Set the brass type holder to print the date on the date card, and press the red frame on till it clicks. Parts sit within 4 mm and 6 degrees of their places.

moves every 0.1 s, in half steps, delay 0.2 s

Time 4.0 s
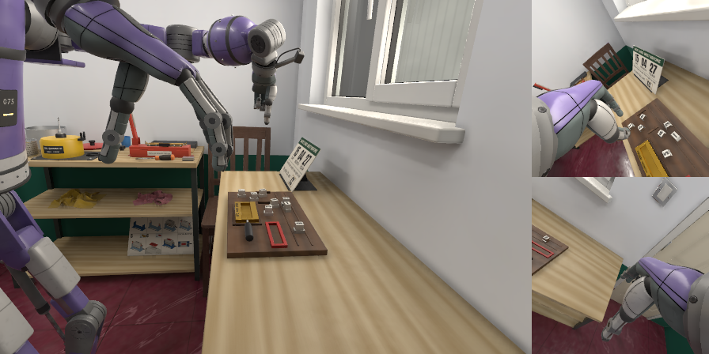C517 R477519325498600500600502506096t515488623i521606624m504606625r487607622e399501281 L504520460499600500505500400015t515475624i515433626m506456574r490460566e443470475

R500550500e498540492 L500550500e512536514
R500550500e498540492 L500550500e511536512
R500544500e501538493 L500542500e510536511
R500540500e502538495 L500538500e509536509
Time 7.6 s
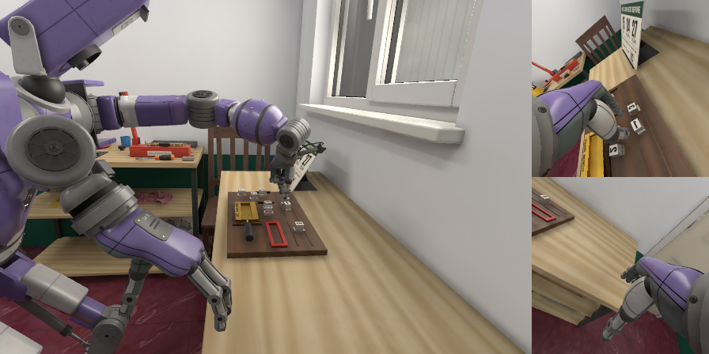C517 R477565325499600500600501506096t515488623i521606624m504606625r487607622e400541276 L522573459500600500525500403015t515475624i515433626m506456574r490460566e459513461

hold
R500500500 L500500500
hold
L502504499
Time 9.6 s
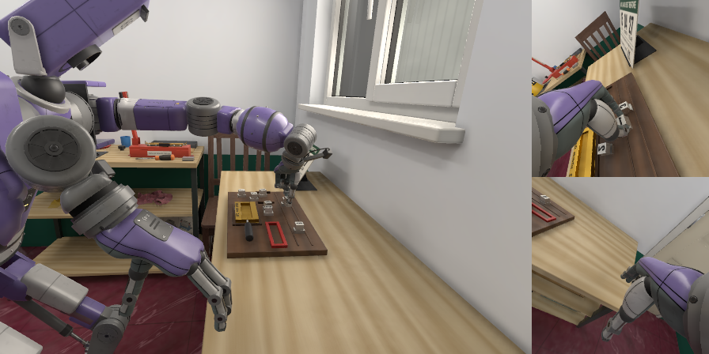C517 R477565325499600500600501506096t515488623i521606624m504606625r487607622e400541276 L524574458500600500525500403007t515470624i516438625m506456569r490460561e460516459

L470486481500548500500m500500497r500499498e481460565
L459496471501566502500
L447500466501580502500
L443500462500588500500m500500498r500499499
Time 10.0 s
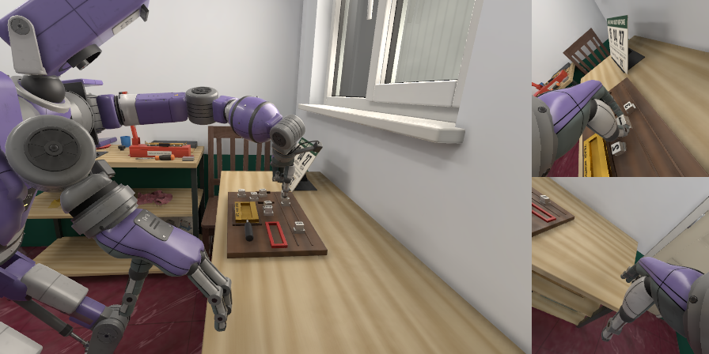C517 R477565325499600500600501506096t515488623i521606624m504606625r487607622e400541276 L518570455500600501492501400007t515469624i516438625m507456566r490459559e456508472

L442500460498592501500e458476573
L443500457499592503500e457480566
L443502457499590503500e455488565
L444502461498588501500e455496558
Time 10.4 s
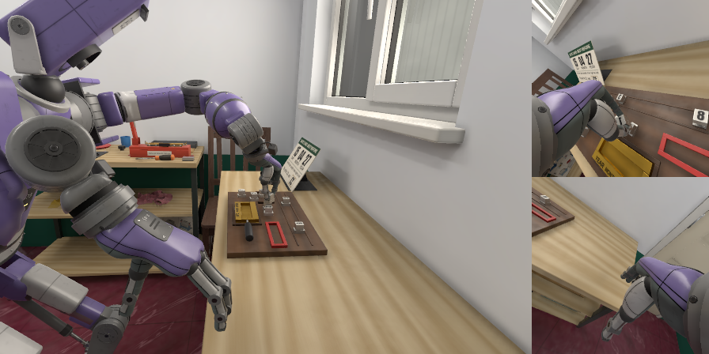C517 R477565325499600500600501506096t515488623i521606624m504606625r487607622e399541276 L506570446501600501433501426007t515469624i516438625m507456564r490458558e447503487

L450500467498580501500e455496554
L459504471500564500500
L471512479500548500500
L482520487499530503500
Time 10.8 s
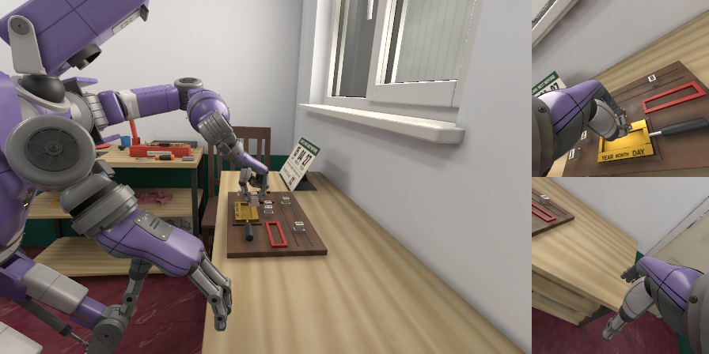C517 R477565325500600500600500506096t515488623i521606624m504606625r487607622e400541276 L496571439501600501404501474007t515469624i516438625m507456564r490458558e438502498

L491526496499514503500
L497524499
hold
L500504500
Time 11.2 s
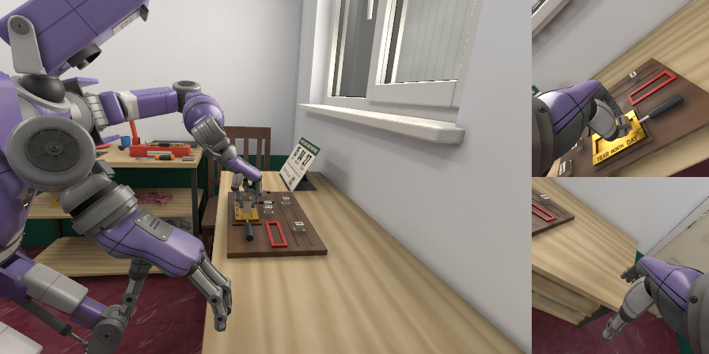C517 R477565325499600500600501506096t515488623i521606624m504606625r487607622e400541276 L493575438500600501401500488007t515469624i516438625m507456564r490458558e437505500

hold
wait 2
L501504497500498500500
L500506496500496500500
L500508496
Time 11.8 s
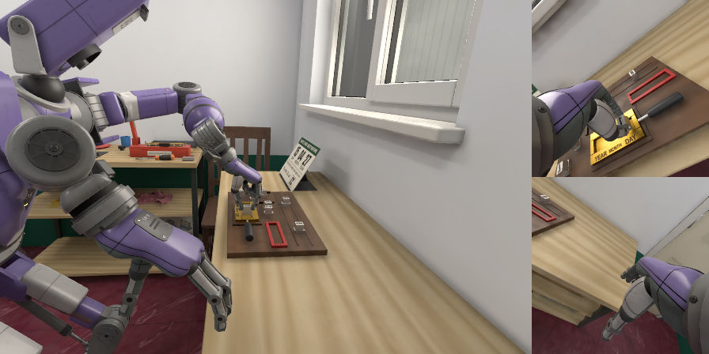C517 R477565325499600500600501506096t515488623i521606624m504606625r487607622e400541276 L493576437500600500401500487007t515469624i516438625m507456564r490458558e438506500

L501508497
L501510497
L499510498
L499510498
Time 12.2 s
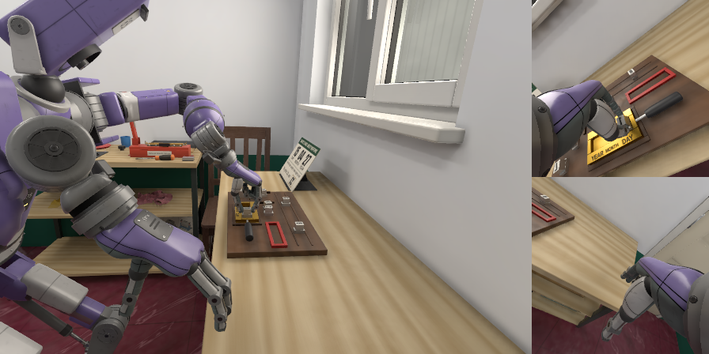C517 R477565325499600500600501506096t515488623i521606624m504606625r487607622e400541276 L493578437500600501401500486007t515469624i516438625m507456564r490458558e439507499

L499508498t501496499i500504499
Lt500499500i500501500
L500500500t500501500i500499500
Lt500502500i500498500
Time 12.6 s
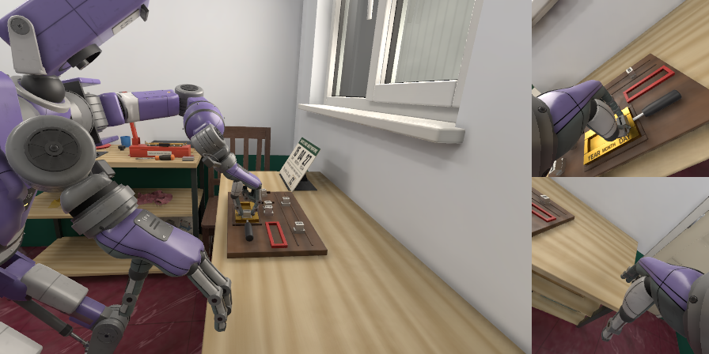C517 R477565325499600500600501506096t515488623i521606624m504606625r487607622e400541276 L493579436500600500401500486008t515470624i515437625m507456564r490458558e439508499

Lt500502500i500498500
Lt500502500i500498500
Li500498500m500500502r500501502
L500494500t500502500i500498500m500500504r500501505
Re500502500 L500478500m500500506r500501506e496482500
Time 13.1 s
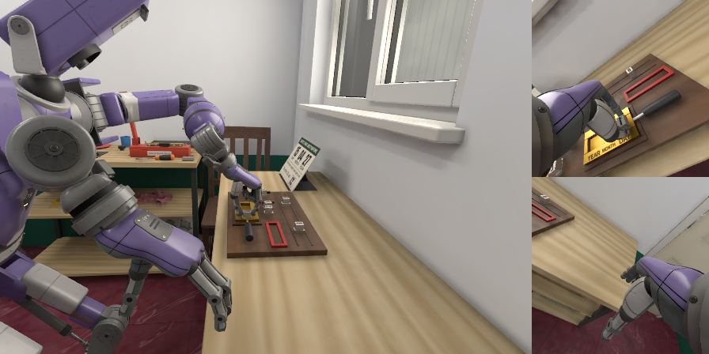C517 R477565325499600500600501506096t515488623i521606624m504606625r487607622e400541276 L493579436500600500401500486012t515473624i515434625m507456564r490458558e439508499

L500470504r500501505
L501478515r500501504
L504492534500498500500m500500502
L505498554500496500500m500500502
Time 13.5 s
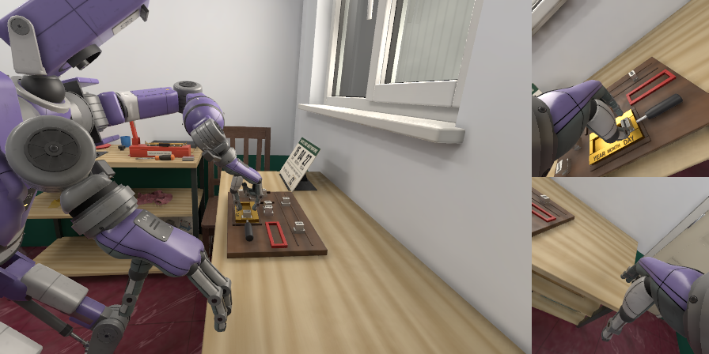C517 R477565325499600500600501506096t515488623i521606624m504606625r487607622e400541276 L493575438500600500401500486014t515474624i515433625m507456570r490460565e437505500

L505500572500494500500
L506498587500492500500m499500502e445504546
L506498596500492500500e441504543
L507498597500494500500m500500502e438510542
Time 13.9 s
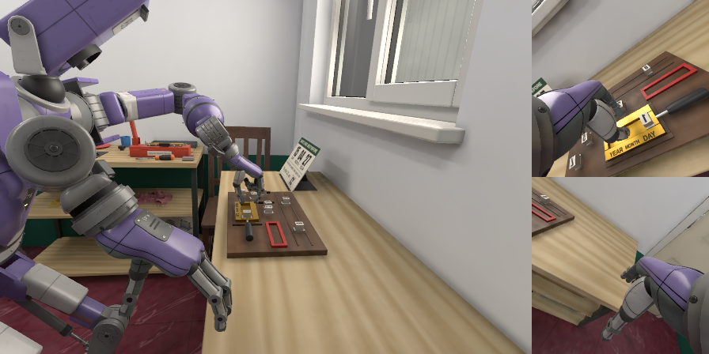C517 R477565325499600500600501506096t515488623i521606624m504606625r487607622e400541276 L494574452500600500402500482014t515474624i515433625m506456572r490460566e428506508

L507498595500494500500e442508536
L506496587500492500500
L505498567500494500500
L505500549
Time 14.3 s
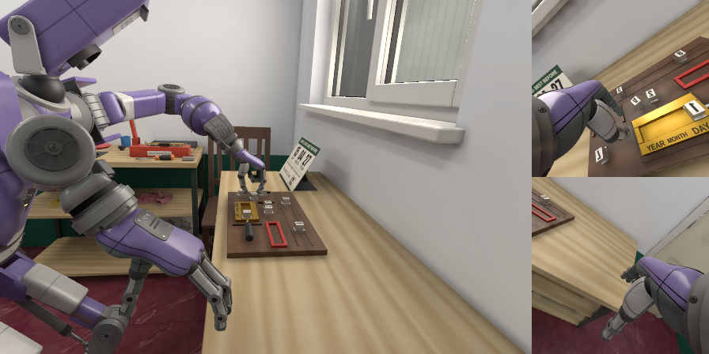C517 R477565325500600500600500506096t515488623i521606624m504606625r487607622e400541276 L496574471500600500403500477014t515474624i516433625m507456574r490460566e417508515

L503500532500498500500
L500500513
L500500504
hold
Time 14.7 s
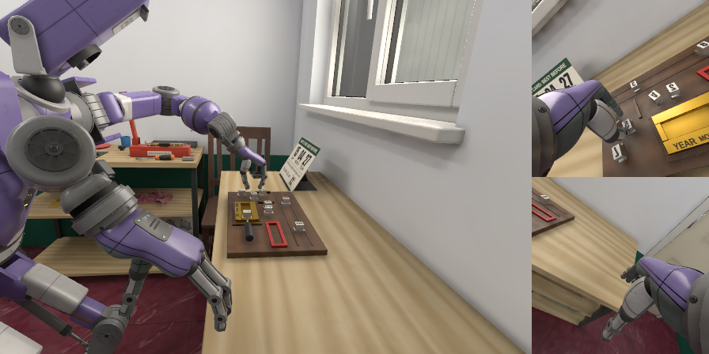C517 R477565325499600500600501506096t515488623i521606624m504606625r487607622e400541276 L496574479500600500403500475014t515474624i516433625m507456574r490460566e413509517

hold
L502510499
L502522499
L503530501
L501530502t500498500i499502500
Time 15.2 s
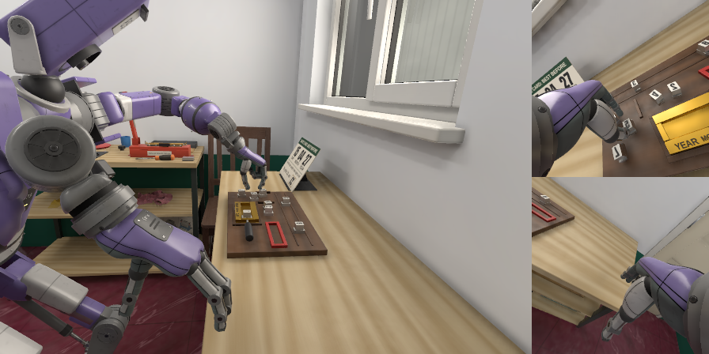C517 R477565325499600500600501506096t515488623i521606624m504606625r487607622e400541276 L496576479500600500403500475014t515474624i516433625m507456574r490460566e413510517

L500522500t501497499i500504499
L499514498t500499500i499501500
Lt500497500i500503500
Lt501495499i501506499m500500497r500500497
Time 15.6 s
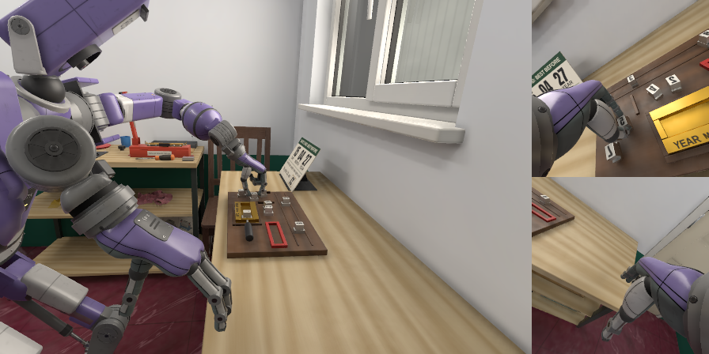C517 R477565325499600500600501506096t515488623i521606624m504606625r487607622e400541276 L496581479500600500403500475011t515472624i515435625m507456574r490460566e414511517

Lt500500501i500501500m500500501r500499500
Lt500496499i500505499m500500499r500500499
Lt500495499i501506499m500500497r500499497
L500494500t500493498i501507498m500500497r500500497
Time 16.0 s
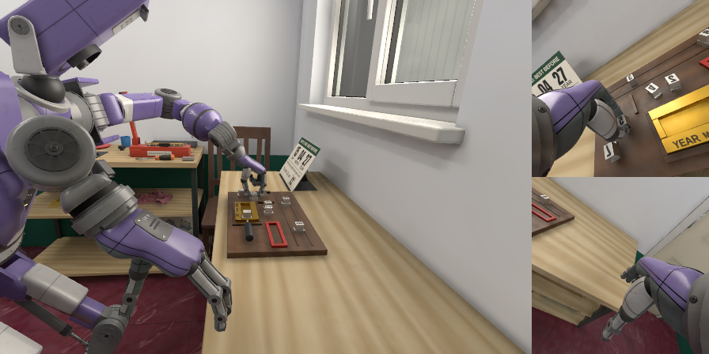C517 R477565325499600500600501506096t515488623i521606624m504606625r487607622e400541276 L496581479500600500403500475009t515471624i515437625m507456573r490460565e414512517

L500484500m500500497r500500497
L500472500m500500497r500500497
Re500502500 L500464500e496484500
L499462494t501494499m500500497r500499497
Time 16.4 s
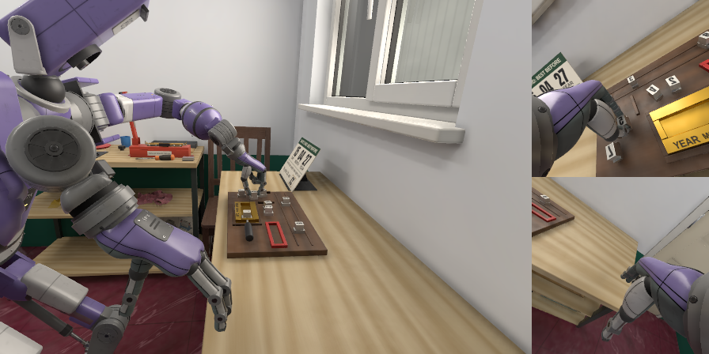C517 R477565325499600500600501506096t515488623i521606624m504606625r487607622e400541276 L496578479500600500403500475008t515470624i515438625m507456569r490459561e414511517

L498466479
L496476457500504500500i501506499m500500497
L493488437502508499500
L492498417500508500500e542484477
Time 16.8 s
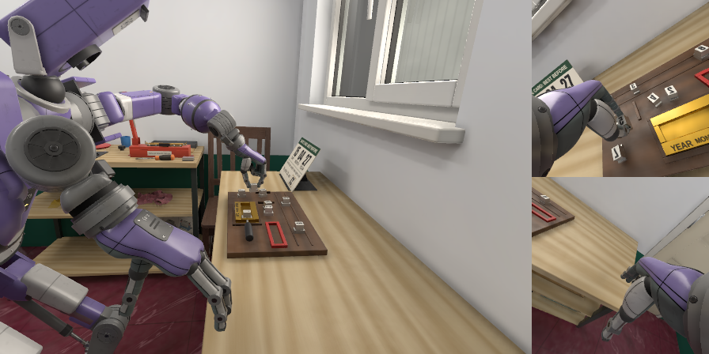C517 R477565325499600500600501506096t515488623i521606624m504606625r487607622e400541276 L496571474500600500403500476008t515470624i515438625m507456566r490458558e415508516

L490500400500510500500e554482469
L488500396500510500500e559482461
L489500407500510500500
L492506426500508500500
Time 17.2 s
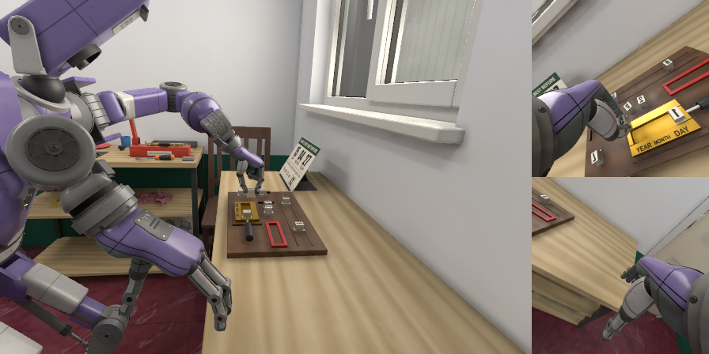C517 R477565325499600500600501506096t515488623i521606624m504606625r487607622e400541276 L494571455501600500401501483008t515470624i516438625m507456565r490458558e425505510

L494514447498506501500
L495520469
L498526487
L501522497
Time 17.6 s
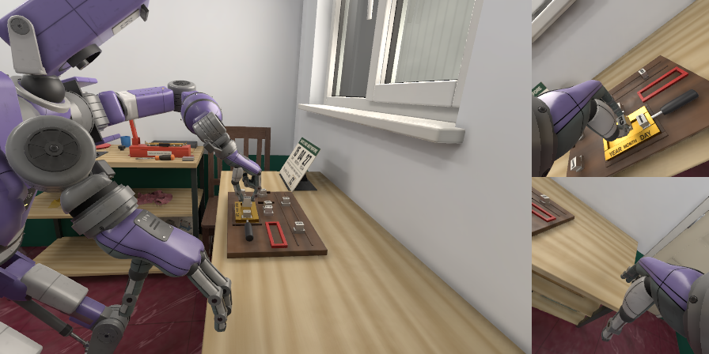C517 R477565325499600500600501506096t515488623i521606624m504606625r487607622e400541276 L492573443500600500401500487008t515470624i516438625m507456565r490458558e432505505

hold
hold
hold
L499500498
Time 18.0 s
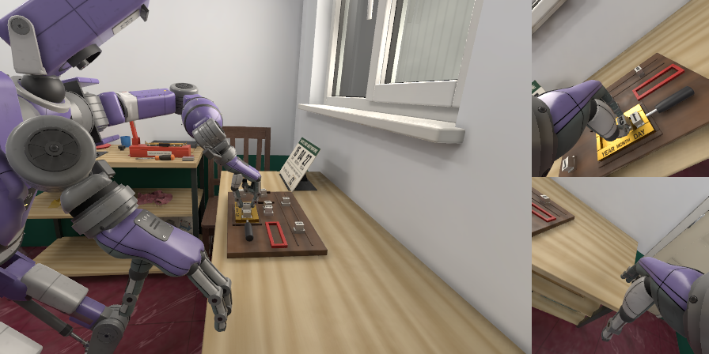C517 R477565325499600500600501506096t515488623i521606624m504606625r487607622e400541276 L493576443500600500401500487008t515470624i516438625m507456565r490458558e433506504

L500502496
L502504495501500497500
L502508495
L500512496500500500500e504498496
L499512498
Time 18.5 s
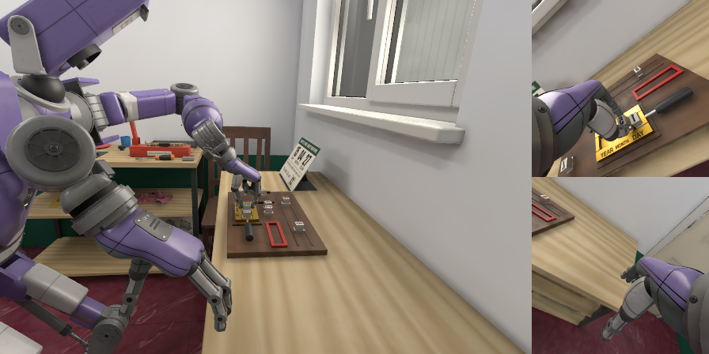C517 R477565325499600500600501506096t515488623i521606624m504606625r487607622e400541276 L493577442501600500401501487008t515470624i516438625m507456565r490458558e434507504

L499508498
L499508498
L501506497t500497499i500503499
Lt501500500i500501500
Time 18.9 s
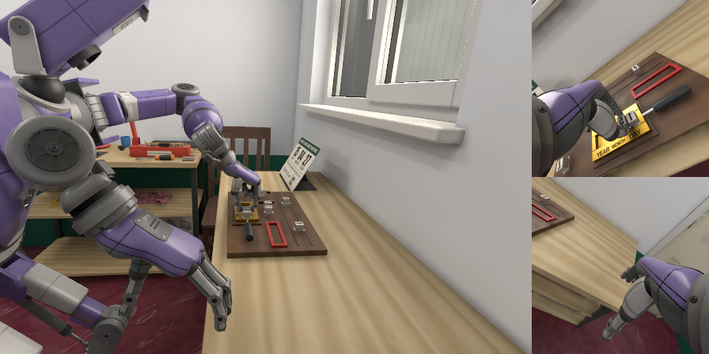C517 R477565325499600500600501506096t515488623i521606624m504606625r487607622e400541276 L493579441501600500401501487008t515470624i516438625m507456565r490458558e435507503

Lt500501500i500499500
Lt500502500i500498500
Lt500502500i500498500
Lt500503500i500497500
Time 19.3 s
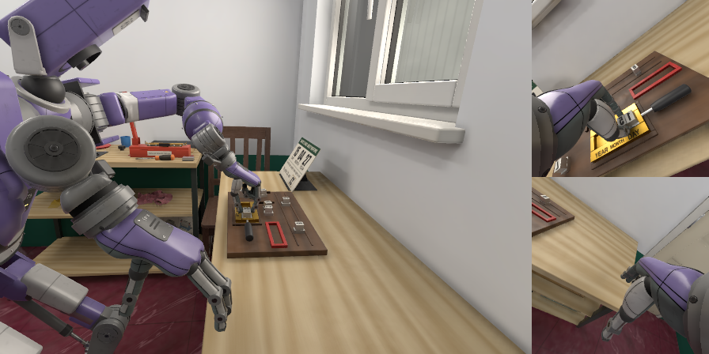C517 R477565325499600500600501506096t515488623i521606624m504606625r487607622e400541276 L493579441501600500401501487010t515471624i515436626m507456565r490458558e435507503

Lt500502500i500497500m500500502r500501502
L500490500m500500505r500501505
L500474500m500501507r500501506
L501470506500498500500m500500503r500500505
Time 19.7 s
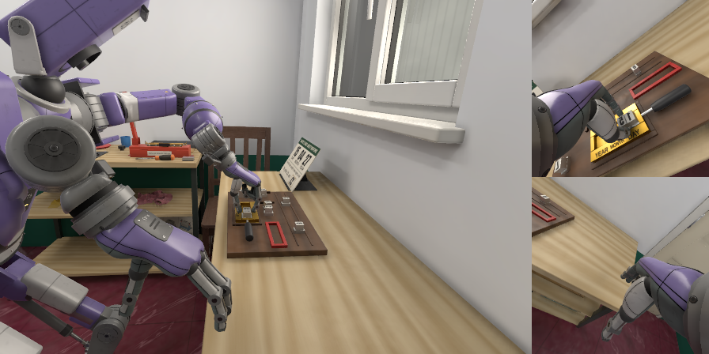C517 R477565325499600500600501506096t515488623i521606624m504606625r487607622e400541276 L493579441501600500401501487014t515474624i515433626m507456567r490459560e435507503

L502482517500496500500m499500502r500500503
L508494534500492500500m499500502r500500502
L513498552500488500500m500501503
L516500568500484500500m500500502e470498524
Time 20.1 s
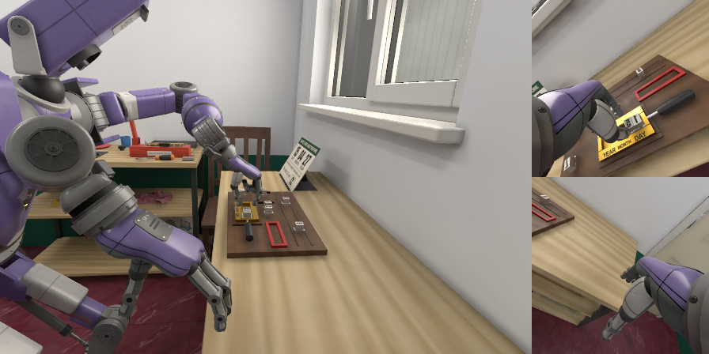C517 R477565325499600500600501506096t515488623i521606624m504606625r487607622e400541276 L493574445501600500401501484014t515474624i515432626m506457571r490460565e432506505

L519500582500482500500m500499502
L520498588500480500500
L520498588501478502500
L521498590501478502500
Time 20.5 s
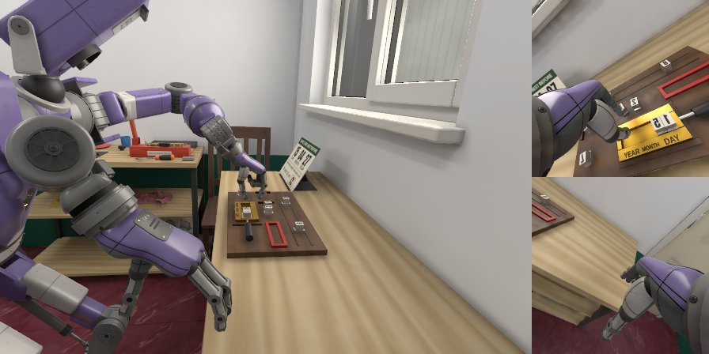C517 R477565325499600500600501506096t515488623i521606624m504606625r487607622e400541276 L497574461501600500404501472014t515474624i515432626m506457574r490460566e425507510

L520498588500480500500e474504515
L518498585500480500500e476502514
L516496577502482499500e484498508
L514498558502486499500
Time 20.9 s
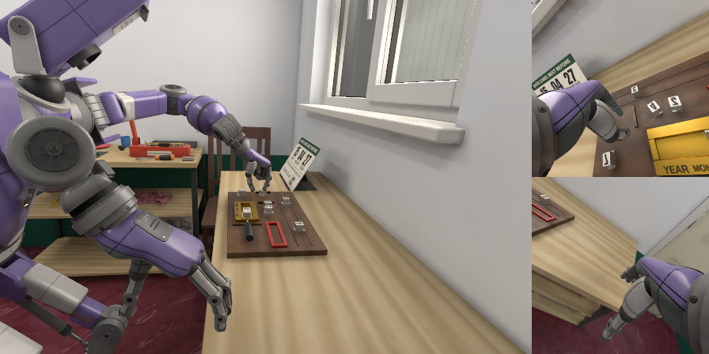C517 R477565325499600500600501506096t515488623i521606624m504606625r487607622e400541276 L501574479500600500409500458014t515474624i515432626m506456574r490460566e420508514

L511498544500490500500
L506500526500494500500
hold
L501500502
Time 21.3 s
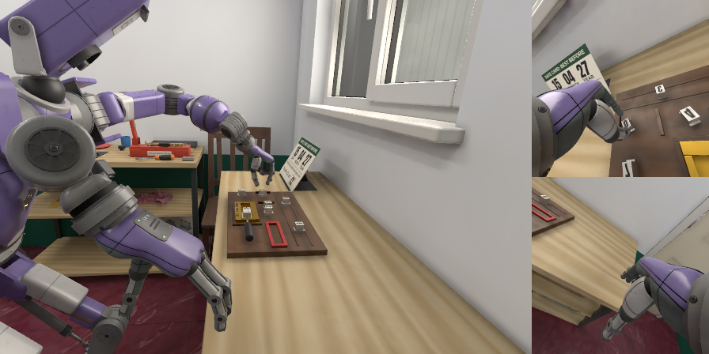C517 R477565325499600500600501506096t515488623i521606624m504606625r487607622e400541276 L503574489500600500413500451014t515474624i515432626m506456574r490460566e418508515

hold
hold
L500510500
L502522499
L503530501
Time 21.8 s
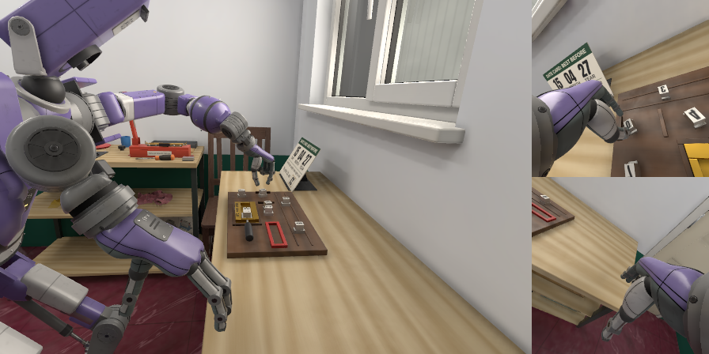C517 R477565325499600500600501506096t515488623i521606624m504606625r487607622e400541276 L504574489500600500413500451014t515474624i515432626m506456574r490460566e418508515

L502530499t500498500i500502500
L500522500t500496499i500505499
L500514500t500499500i500502500
Lt500497499i500503499
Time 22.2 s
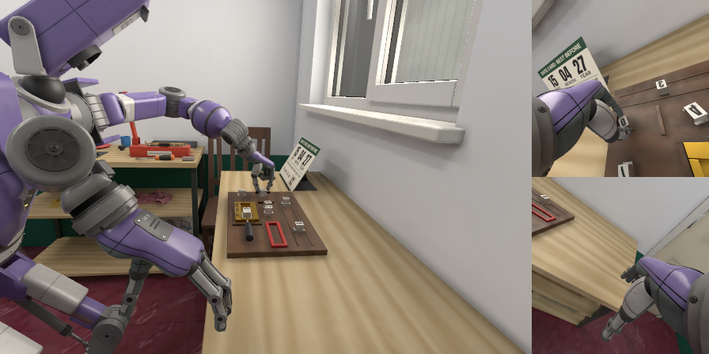C517 R477565325499600500600501506096t515488623i521606624m504606625r487607622e400541276 L504580489500600500413500451012t515472624i516434625m506456574r490460566e419510514

Lt500501500i500499500
Lt500500501i500502500
L500500500t500498501i500503501
hold
Lt500497499i500502499
Lt500493498i500506498m500500498r500500498
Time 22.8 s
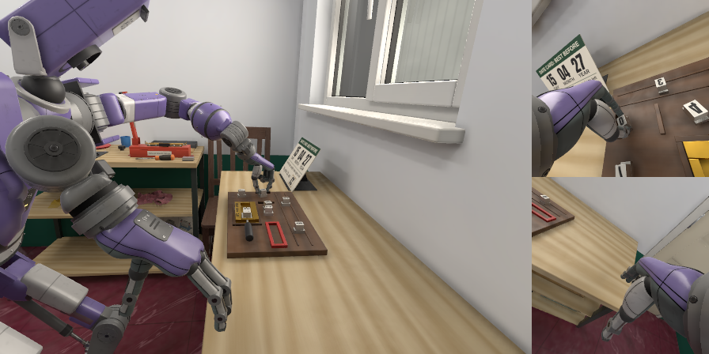C517 R477565325499600500600501506096t515488623i521606624m504606625r487607622e400541276 L504581489500600500413500451009t515471625i516437626m506456574r490460566e419511514

Lm500500497r500500497
L500498500t500493498i501507498
L500488500m500500497r500500497
L500478500m500500497r500500497
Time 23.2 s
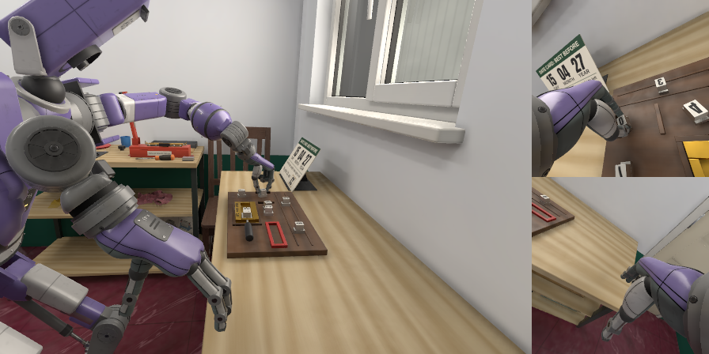C517 R477565325499600500600501506096t515488623i521606624m504606625r487607622e400541276 L504581489500600500413500451008t515470624i515438625m506456572r490460564e419511514

L500468500m500500497
L499464498500502500500m500500497r500500497
L495464487500504500500
L493468472500508500500t501493499m500500497r500499498e497484499
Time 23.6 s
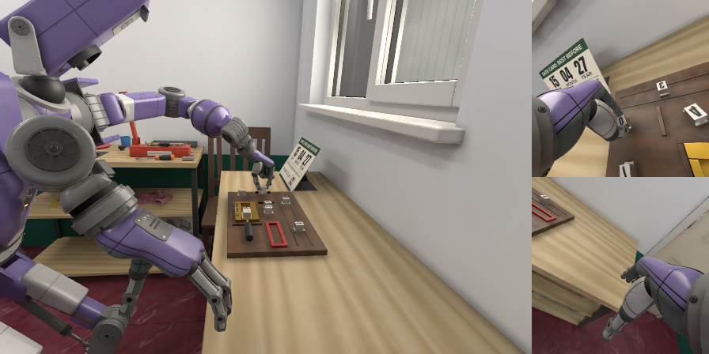C517 R477565325499600500600501506096t515488623i521606624m504606625r487607622e400541276 L504576489500600500413500451008t515470624i516438625m506456569r490460560e418509515

L487482453500512500500e503484496
L481494436501518502500
L477500420501522502500m500500499r500499499
L474500408500524500500
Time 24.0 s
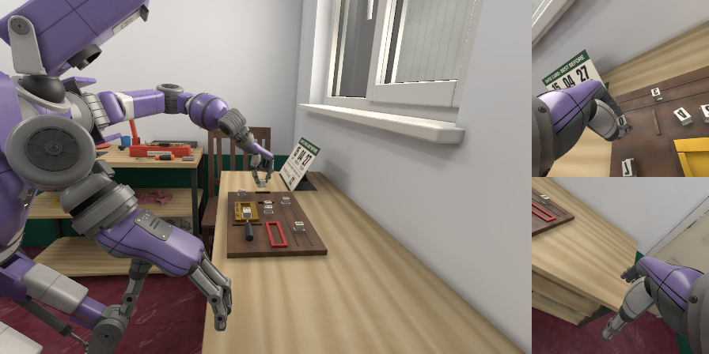C517 R477565325499600500600501506096t515488623i521606624m504606625r487607622e400541276 L502570482500600500410501457008t515470624i516438625m507456565r490459558e419507514

L471500403500526500500e525488483
L471502403498526501500
L477500413498524501500
L480502425498520501500
